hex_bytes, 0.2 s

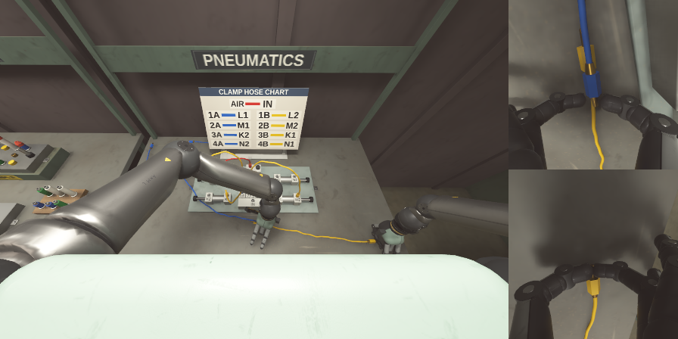R 543 809 137, 1 99 -15, 8 -15 -99, 0, tips 0 -10 128, 23 78 145, 0 7 130, -23 77 145. L 50 803 214, -1 100 1, 40 0 92, 15, tips 0 17 129, 23 -103 129, 0 -16 131, -23 -100 131. Base. Head 0 57. Camera 817, 0 84 54, 100 0 0

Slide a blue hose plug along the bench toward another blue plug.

800800800800800800FFF800800800800800800800800800800800800800800800800800800EF68007C28058008008008008367FE800800800800800800800800
